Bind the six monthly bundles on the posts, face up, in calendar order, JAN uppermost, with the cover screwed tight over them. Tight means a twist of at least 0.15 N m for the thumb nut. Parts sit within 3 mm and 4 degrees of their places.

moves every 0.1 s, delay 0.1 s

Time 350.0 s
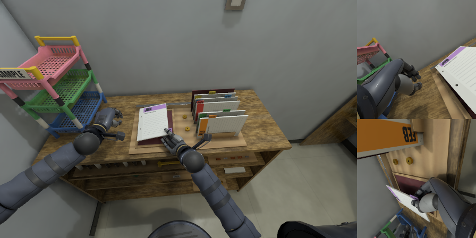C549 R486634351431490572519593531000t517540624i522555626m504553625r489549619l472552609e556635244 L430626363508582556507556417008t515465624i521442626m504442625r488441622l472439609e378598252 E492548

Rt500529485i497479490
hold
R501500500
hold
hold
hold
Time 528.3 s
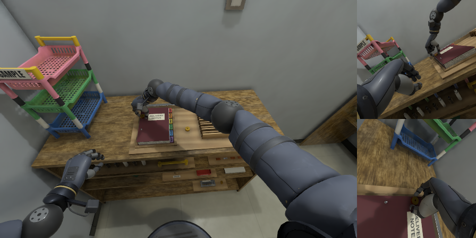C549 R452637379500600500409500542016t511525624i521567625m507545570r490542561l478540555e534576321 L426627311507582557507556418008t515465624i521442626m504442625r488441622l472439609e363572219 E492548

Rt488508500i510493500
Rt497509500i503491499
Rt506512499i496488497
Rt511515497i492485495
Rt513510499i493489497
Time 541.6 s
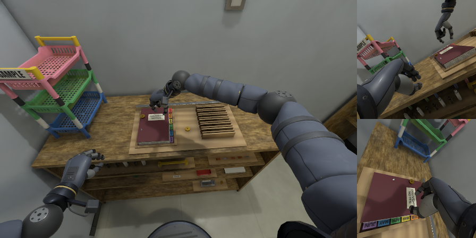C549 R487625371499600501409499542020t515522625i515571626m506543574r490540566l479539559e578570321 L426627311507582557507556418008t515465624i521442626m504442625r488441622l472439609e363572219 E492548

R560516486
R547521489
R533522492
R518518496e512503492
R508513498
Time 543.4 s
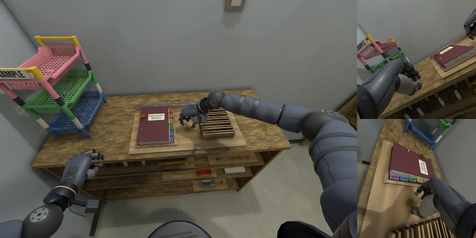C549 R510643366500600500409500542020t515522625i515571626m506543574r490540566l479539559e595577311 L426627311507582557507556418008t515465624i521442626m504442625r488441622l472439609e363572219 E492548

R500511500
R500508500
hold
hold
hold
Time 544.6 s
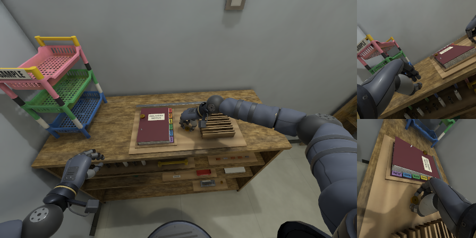C549 R510646366500600500409499542011t515529625i515566626m506543574r490540566l479539559e594579311 L426627311507582557507556418008t515465624i521442626m504442625r488441622l472439609e363572219 E492548

Rt500501499i500498499
Rt500506498i500494498m500500499l500500499
Rt501511496i502489496m500500497r500500497l500500497
Rt501515496i502486496
Rm500500497r500500497
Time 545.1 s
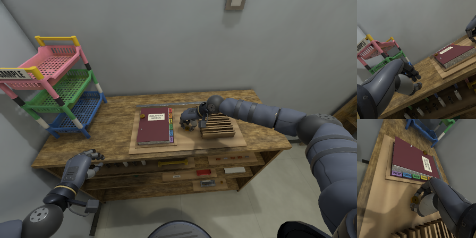C549 R510646366500600500409500542009t515530624i516564625m506544572r490540563l479539557e594579311 L426627311507582557507556418008t515465624i521442626m504442625r488441622l472439609e363572219 E492548

Rm500500497r500500497l501501498
Rm500500497l501501498
Rm500500497r500500497l501501498
Rm500500497r500500497l500500498
hold
R500497500m500500497r499501497l500500498
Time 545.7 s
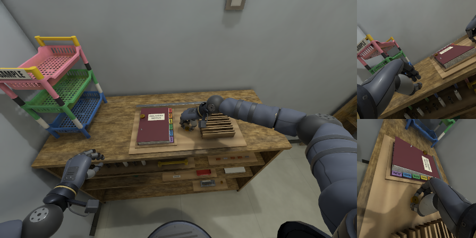C549 R510646366500600500409500542009t515530624i515564625m507544567r491540559l479540554e594579311 L426627311507582557507556418008t515465624i521442626m504442625r488441622l472439609e363572219 E492548

R500493500
R500485500m500500497l500501498
R500477500
R495471499
R488470498m500501499r500502499l500501499e497485507
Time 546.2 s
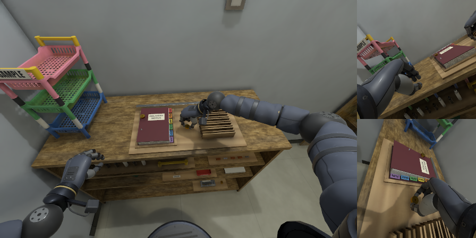C549 R509637366499600500409499542009t515530624i515564625m507544563r490541557l478541551e595576311 L426627311507582557507556418008t515465624i521442626m504442625r488441622l472439609e363572219 E492548

R476472497
R463478496
R451485494
R442490493
R437493493e451497518
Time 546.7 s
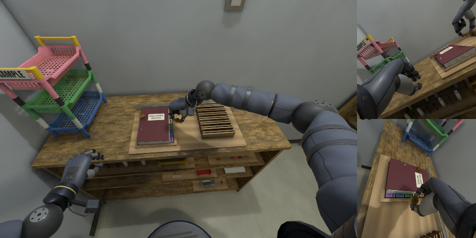C549 R491627364500600500409500542009t515530624i515564625m507545563r490543556l478542551e582572319 L426627311507582557507556418008t515465624i521442626m504442625r488441622l472439609e363572219 E492548

R437494492
R442495493
R449498493
R459501495
R471503496
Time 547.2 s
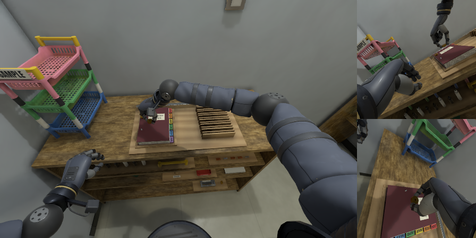C549 R461625360500600500409500542009t515530624i515564625m507545563r490543556l478542551e557572324 L426627311507582557507556418008t515465624i521442626m504442625r488441622l472439609e363573219 E492548

R482504498
R490504499
hold
R499500500
hold
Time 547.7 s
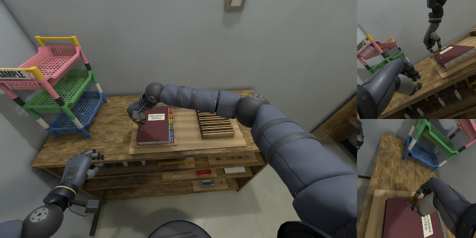C549 R453627359500600500409500542009t515530624i515564625m507545563r490543556l478542551e551573324 L426627311507582557507556418008t515465624i521442626m504442625r488441622l472439609e363572219 E492548

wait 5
R501503500
R501506500
R501510500e500501500
R500512499
R500513499
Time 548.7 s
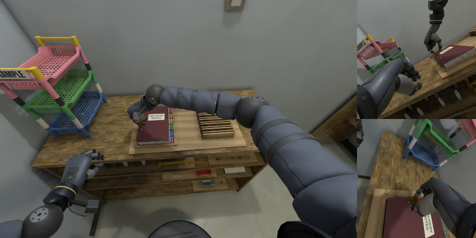C549 R454630359500600500409500542009t515530624i515564625m507545563r490543556l478542551e551574324 L426627311507582557507556418008t515465624i521442626m504442625r488441622l472439609e363572219 E492548

R500513500
R500511500
R500507500
R500505500
R501504500
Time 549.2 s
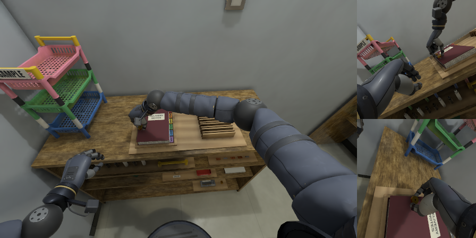C549 R454635359500600500409500542009t515530624i515564625m507545563r490543556l478542551e550577323 L426627311507582557507556418008t515465624i521442626m504442625r488441622l472439609e363572219 E492548

R501503500
R500502500
R500501499
hold
hold
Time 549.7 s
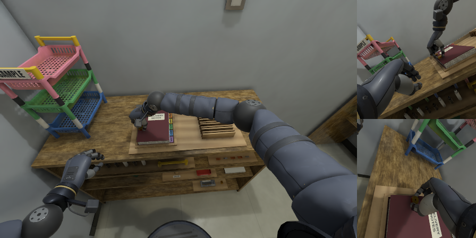C549 R454636359499600500409499542009t515531624i515565625m507545563r490543556l478542551e550577323 L426627311507582557507556418008t515465624i521442626m504442625r488441622l472439609e363572219 E492548

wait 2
Rt501508498i501493498m500500501r500500501l500500501
Rt500496500i500504500m500500502r500499502
Rt499495500i502505500m500500503r500499503l500499502
Rt493497500i506502500m500500503l501499502
Rt488502500i512498500r500500502
Rt485506500i513494500m500500502l501500502
Rt490508500i509493500r500500502
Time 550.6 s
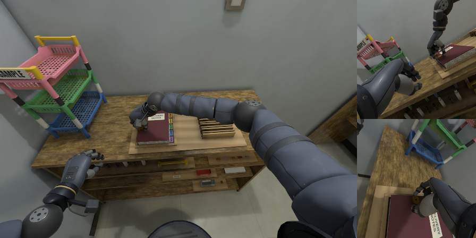C549 R454637359500600500409500542012t503529624i527566625m507545566r490542559l479541553e551577323 L426627311507582557507556418008t515465624i521442626m504442625r488441622l472439609e363572219 E492548

Rt499510500i501491499m500500502
Rt509513499i495487497
Rt513515498i493485496
Rt514510499i495490497
Ri495491496l500500501
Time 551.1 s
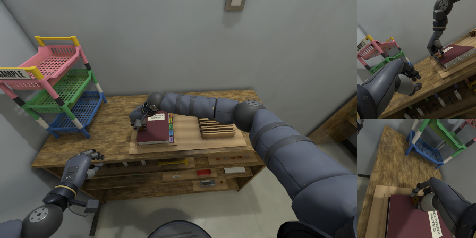C549 R454637359500600500409500542000t502536625i528558625m507545568r490542561l479541555e550577323 L426627311507582557507556418008t515465624i521442626m504442625r488441622l472439609e363572219 E492548

Rt513510498i494490496r500500501
Rt513511496i494490495
Rt513513495i494489495m500500501
Ri494489495
Rt511516494
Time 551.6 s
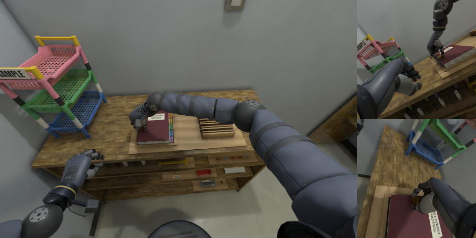C549 R454637359500600500409500542007t510531625i522562625m507545569r490542562l478541556e550577323 L426627311507582557507556418008t515465624i521442626m504442625r488441622l472439609e363572219 E492548

Ri497486495
Ri499485495
Rt500499499i497502500
Rt499495500i498505500
Rt498495500i499505500
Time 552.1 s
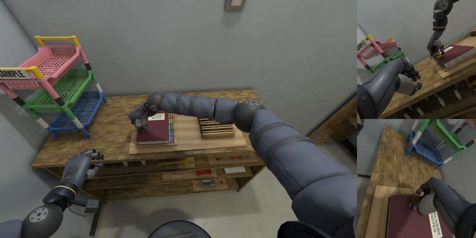C549 R454637359500600500409499542011t517529624i515566626m507545569r490542562l478541556e551577323 L426627311507582557507556418008t515465624i521442626m504442625r488441622l472439609e363572219 E492548

Rt494497500i503503500
R500500500t488500500i509499500
Rt485505500i514495500
Rt486508500i513493500
Rt495509499i506492499
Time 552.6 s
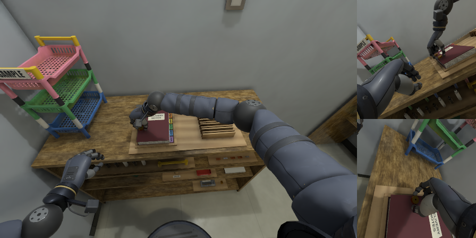C549 R454637359500600500409500542012t503529625i527566626m507545569r490542562l478541556e550577323 L426627311507582557507556418008t515465624i521442626m504442625r488441622l472439609e363572219 E492548

Rt504512499i497488498
Rt511515498i492485496
Rt513510499i493489496
Rt513509499
Rt513510498i495490496
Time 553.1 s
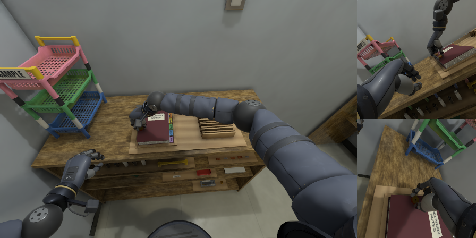C549 R454637359500600500409499542001t502536625i527559625m507545569r490542562l478541556e550577323 L426627311507582557507556418008t515465624i521442626m504442625r488441622l472439609e363572219 E492548

Rt513511497i495490496
Rt513512496i494489495
Rt514513496i494488495
Rt514514495i495487495
Ri496486495
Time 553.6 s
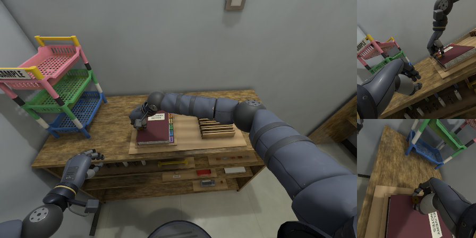C549 R454637359500600500409499542008t509531625i520563626m507545569r490542562l478541556e550577323 L426627311507582557507556418008t515465624i521442626m504442625r488441622l472439609e363572219 E492548

hold
Rt502500499i498501500
Rt500497499i499503500
Rt499495499i499505500
Rt497497500i501503500
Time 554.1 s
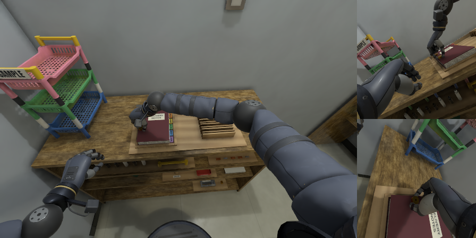C549 R454637359500600500409499542012t517529624i515567626m507545569r490542562l478541556e550577323 L426627311507582557507556418008t515465624i521442626m504442625r488441622l472439609e363572219 E492548

Rt491499500i507501500
Rt486504500i513496500
Rt485507500i514493500
Rt491508500i509492499
Rt500511499i500490498
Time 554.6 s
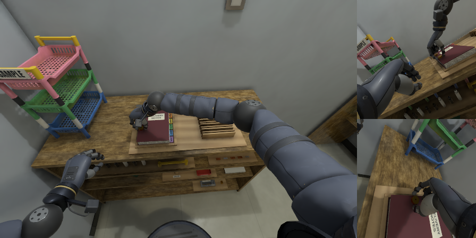C549 R454637359500600500409500542009t501531624i529564626m507545569r490542562l478541556e550577323 L426627311507582557507556418008t515465624i521442626m504442625r488441622l472439609e363572219 E492548

Rt509514498i494487496
Rt512515498i493486496
Rt513509499i494490497
Rt513509499
Rt513510498i494490496
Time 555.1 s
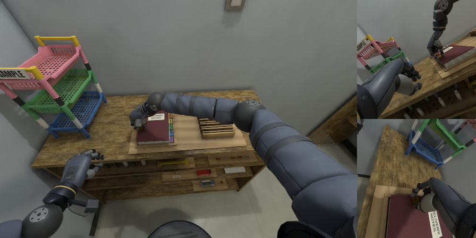C549 R454637359500600500409499542002t503536625i527559625m507545569r490542562l478541556e550577323 L426627311507582557507556418008t515465624i521442626m504442625r488441622l472439609e363572219 E492548

Rt513511497i494489495
Rt514513496i494489495
Rt514514495i495488495
Ri496486495
Rt511516494i497485495
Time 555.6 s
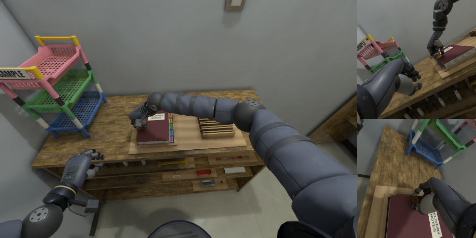C549 R454637359500600500409499542008t511531625i520563626m507545569r490542562l478541556e550577323 L426627311507582557507556418008t515465624i521442626m504442625r488441622l472439609e363572219 E492548

hold
Rt501499499i497502500
Rt499495500i499505500
Rt497495500
Rt493497500i504503500
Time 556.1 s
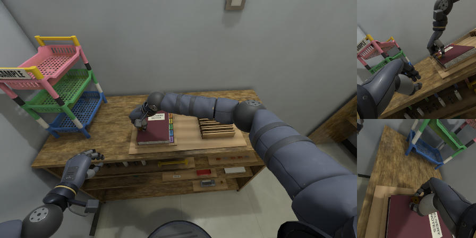C549 R454637359500600500409499542014t516527624i515568626m507545569r490542562l478541556e550577323 L426627311507582557507556418008t515465624i521442626m504442625r488441622l472439609e363572219 E492548

Rt488501500i511499500
Rt484506500i514494500
Rt488509499i511492499
Rt497510500i504491499
Rt506513499i496488497
